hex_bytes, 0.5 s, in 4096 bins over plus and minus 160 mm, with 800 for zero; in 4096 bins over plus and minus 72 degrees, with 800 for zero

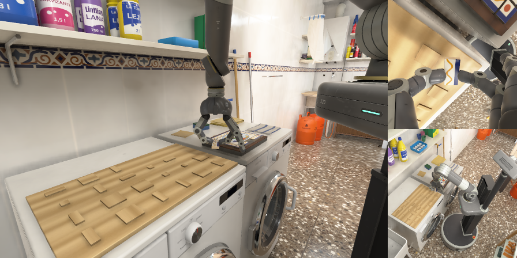R 80 247 692, 2 100 0, 99 -2 -15, 19, tips 0 -23 158, 30 95 176, 0 19 160, -30 95 176. Base. Camera 324, 0 27 96, 100 1 0

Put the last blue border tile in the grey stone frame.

DBCC518708047F2A29F93800800800800800800800800800800800800800800800
